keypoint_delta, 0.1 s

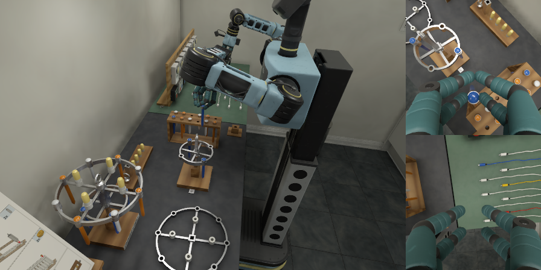R 142 502 1346, -19 98 5, 26 0 96, 22, tips 18 -19 131, 19 19 131, -19 19 131, -19 -19 131. L 14 555 924, -34 91 -25, -63 -2 78, 0, tips 19 9 128, 19 -6 127, -19 -15 130, -19 16 130. Base. Camera 854, 3 61 79, 100 -4 0

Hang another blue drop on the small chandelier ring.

R500500500499500496502500504t500500500i500500500m500500500r500499500 L513497451515499478522499485t500500500i500500500m500511496r500490496 B500500500
